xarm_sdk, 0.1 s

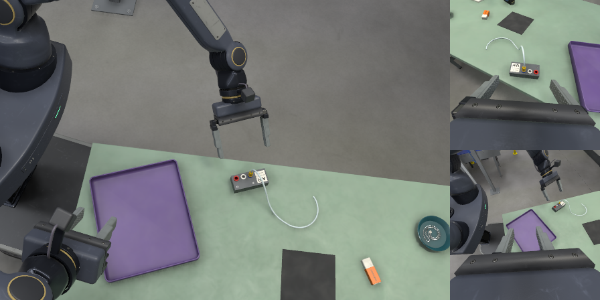R 444 -215 331, -1 71 -70, 100 1 0, 46. L 643 113 77, 42 -63 -65, -83 -56 0, 110. Camera 650 -353 1050, -5 41 -91, 96 28 8
right.set_servo_cartesian([444.0, -215.3, 331.3, -179.8, -45.2, 90.4])
right.set_gripper_position(358)
left.set_servo_cartesian([643.5, 112.8, 77.2, 179.8, -49.2, -56.1])
left.set_gripper_position(850)

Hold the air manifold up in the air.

right.set_servo_cartesian([444.0, -215.3, 331.2, -179.8, -45.2, 90.4])
left.set_servo_cartesian([647.6, 106.2, 68.5, 179.9, -49.2, -56.1])
